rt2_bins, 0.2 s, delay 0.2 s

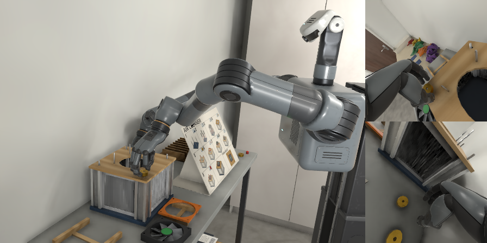R 670 -308 46, 8 -11 -99, 42 90 -7, 43, tips 17 17 124, 26 77 125, 6 77 124, -13 40 67. L 609 28 202, 1 -1 -100, -58 -81 0, 35, tips 17 -21 124, 26 -72 125, 6 -72 125, -13 -40 64. Base. Camera 502 1084 697, -1 -96 -29, -100 0 6

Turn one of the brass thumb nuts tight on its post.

0 128 128 128 128 128 128 139 128 128 128 128 128 128 128 128 128 128 128 128 128 128 127 128 129 205 163 128 128 128 128 128 128 128 128 128 128 128 128 128 128 128
